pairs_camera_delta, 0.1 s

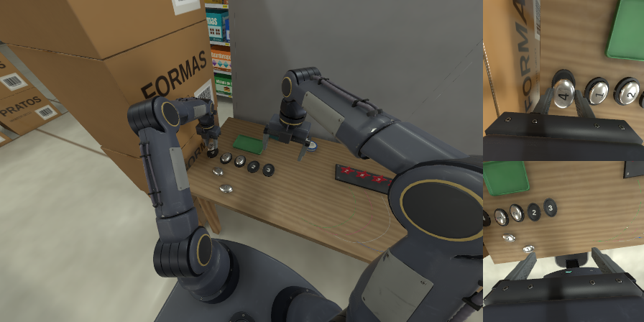R 138 -33 544, 0 64 76, 91 32 -27, 110. L -160 -85 852, 0 64 77, 93 28 -23, 43. Camera 1501, 0 -64 -77

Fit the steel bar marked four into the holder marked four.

R: position x=+0 y=+0 z=+0 rotation rx=+0.1 ry=+0.0 rz=+0.0 | L: position x=+0 y=+14 z=+18 rotation rx=-0.1 ry=+0.0 rz=+0.0 grip=-9
